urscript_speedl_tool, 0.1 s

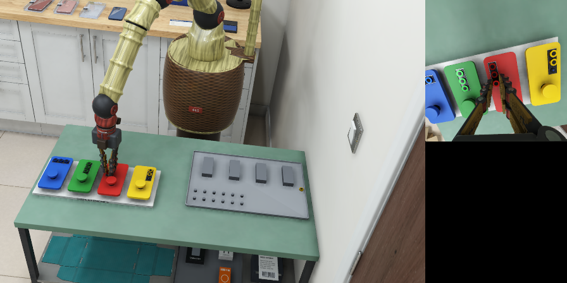R -275 1155 1257, 0 100 0, 97 0 -23, 15. Base. Camera 1220, 6 62 78, 100 -9 0

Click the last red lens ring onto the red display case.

speedl(in_tool([0.003, 0.003, 0.033, 0.00, 0.00, 0.00]), a=5)
rq_move(255)
set_base([0.000, 0.000, 0.00])
